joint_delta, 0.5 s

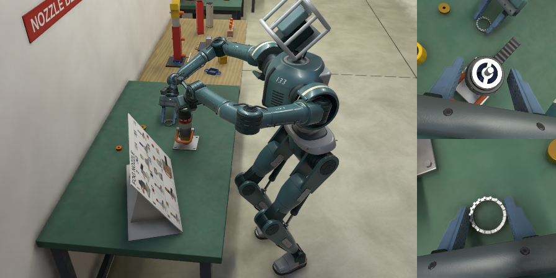R joints 78 67 -99 87 -57 44 -61, 520 -309 18, 31 56 -77, 87 -49 -1, 49. L joints 100 14 -96 88 -73 47 -10, 477 -127 193, 10 -64 -76, -99 -16 1, 62. Torso joints 341. Base. Camera 804 1318 1114, -23 -77 -59, -96 30 -1

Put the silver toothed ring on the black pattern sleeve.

R557534517559468537577490 L535505533488533548496500 B500500500
